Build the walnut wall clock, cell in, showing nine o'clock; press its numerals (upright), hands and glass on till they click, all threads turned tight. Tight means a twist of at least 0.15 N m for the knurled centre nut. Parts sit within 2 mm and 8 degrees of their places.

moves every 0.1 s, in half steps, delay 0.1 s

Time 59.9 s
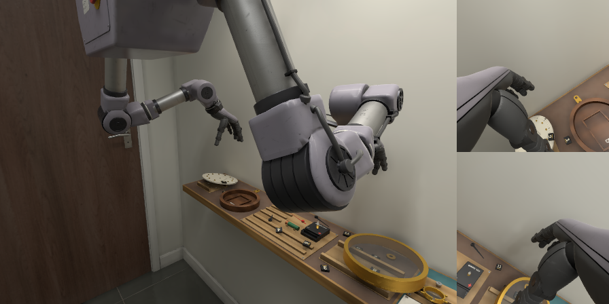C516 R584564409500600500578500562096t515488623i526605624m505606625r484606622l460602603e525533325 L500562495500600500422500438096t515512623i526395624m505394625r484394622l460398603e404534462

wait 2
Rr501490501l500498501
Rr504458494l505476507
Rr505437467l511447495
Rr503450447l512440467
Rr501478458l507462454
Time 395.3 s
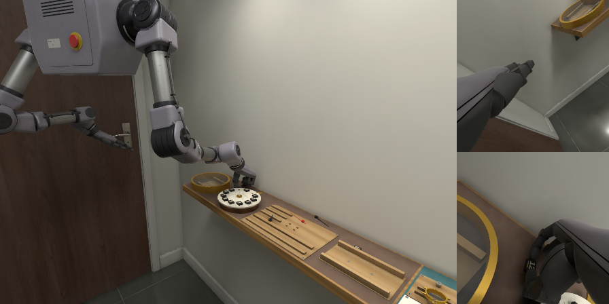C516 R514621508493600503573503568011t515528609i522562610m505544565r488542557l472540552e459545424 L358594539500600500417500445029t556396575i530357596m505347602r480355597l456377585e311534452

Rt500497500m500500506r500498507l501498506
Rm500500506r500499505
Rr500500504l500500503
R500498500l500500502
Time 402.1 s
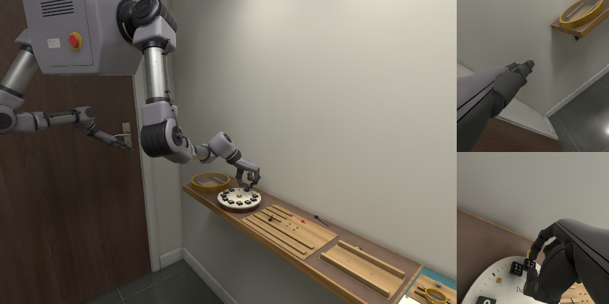C516 R523610484510599490595494532005t515531608i522558610m505545562r488543556l472540551e458539411 L358594539500600500417500445029t556396575i530357596m505347602r480355597l456377585e311533452

hold
hold
R500500500
hold
R502502499503502501500
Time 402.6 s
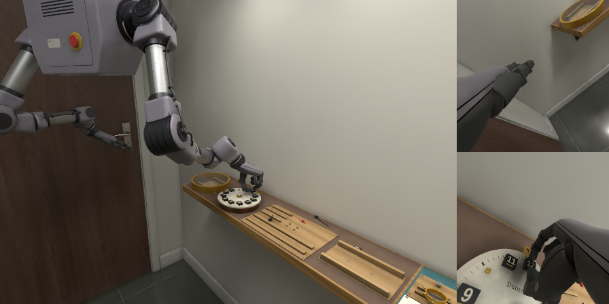C516 R525611482510599490593494536005t515531608i522558610m505545562r488543556l472540551e460539410 L358594539500600500417500445029t556396575i530357596m505347602r480355597l456377585e311534452

R502502499505504503500
R502502499508504504500
R502504499508506506500
R502504499508504506500
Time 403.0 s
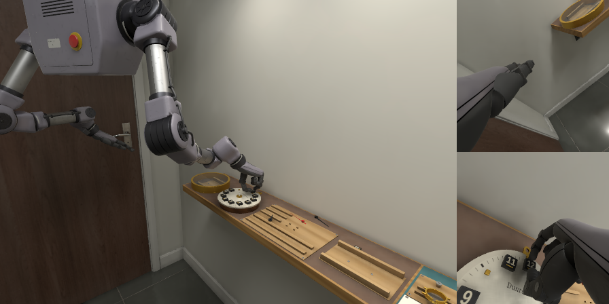C516 R525612482509599493594494534005t515531608i522558610m505545562r488543556l472540551e460538409 L358594539500600500417500445029t556396575i530357596m505347602r480355597l456377585e311534452

R501506502
R500508500
R500508500
R500504500
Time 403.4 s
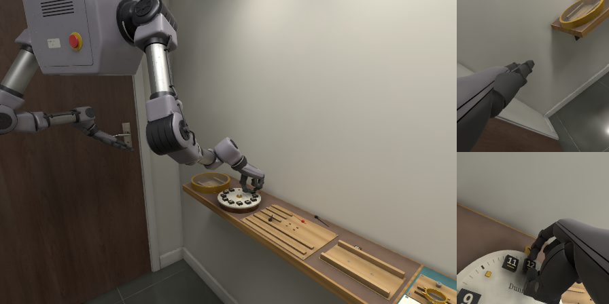C516 R525613482506600497595495532005t515531608i522558610m505545562r488543556l472540551e461538409 L358594539500600500417500445029t556396575i530357596m505347602r480355597l456377585e311534452

R500504500
hold
R500500500
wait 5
Rt502507498
Rt501503499i500497498
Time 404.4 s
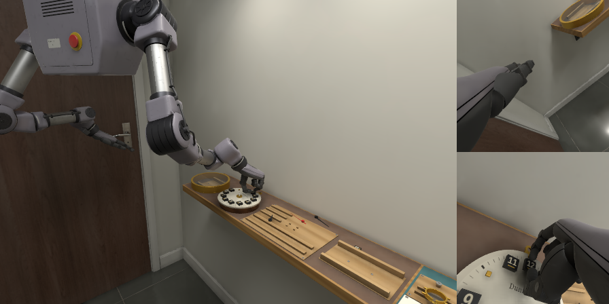C516 R525613482506600497595495532005t515531608i522558610m505545562r488543556l472540551e461538409 L358594539500600500417500445029t556396575i530357596m505347602r480355597l456377585e311534452

Rt500499500i500501500
hold
Rt500499500
Rt500498500i500502500
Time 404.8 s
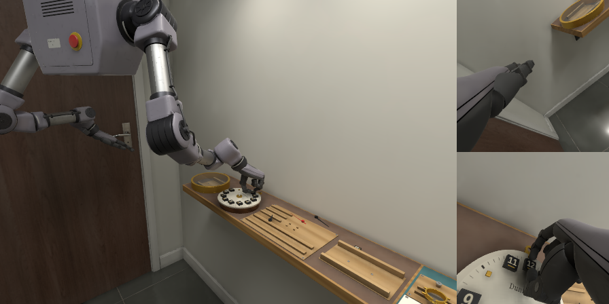C516 R525613482506600497595495532006t515530608i522558610m505545562r488543556l472540551e461538409 L358594539500600500417500445029t556396575i530357596m505347602r480355597l456377585e311534452

Rt500496500i500506500m500499504r500499504l500499503
Rt501495500i501508500m500498507r500498506l500499504
Rt501497500i501506500m500499509r500498507l500499504
Rt501500500r500499505l500499505
Rt500501500m500500505r500500504
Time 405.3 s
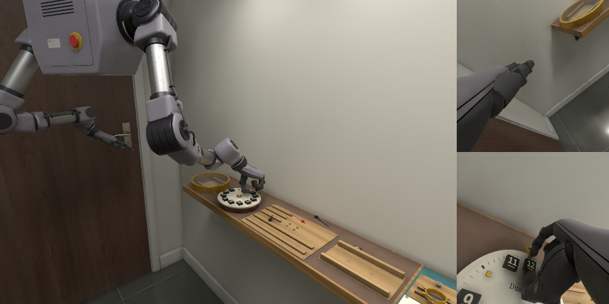C516 R525613482506600497595495532014t515526608i523566610m505543569r489541562l473539554e461538409 L358594539500600500417500445029t556396575i530357596m505347602r480355597l456377585e311534452

R498492501m500500503l500499503
R497482499l500499502
R501480496500486500500
R502484493499468503500
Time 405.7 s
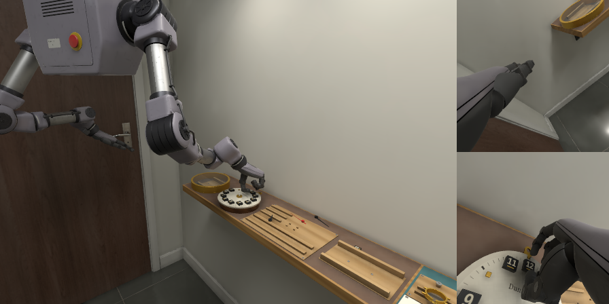C516 R525612482506600497595495532013t515527608i523567610m505543574r489540565l473538559e461537408 L358594539500600500417500445029t556396575i530357596m505347602r480355597l456377585e311534452

R501488489499448503500
R501488489501432502500
R500488487501426504500
R501488489501422504500
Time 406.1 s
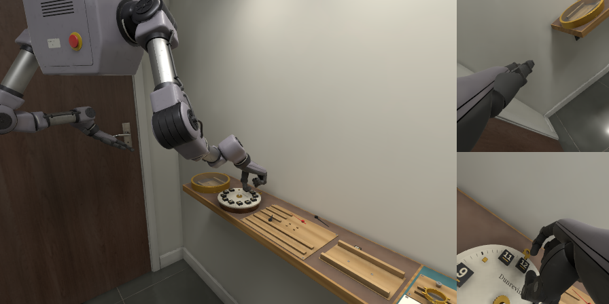C516 R525609480506600498574497567013t515527608i523567610m505543574r489541566l473537559e473526396 L358594539500600500417500445029t556396575i530357596m505347602r480355597l456377585e311533452

R501490491501424504500
R501490491501426504500
R501490491501432504500
R502492493501440502500
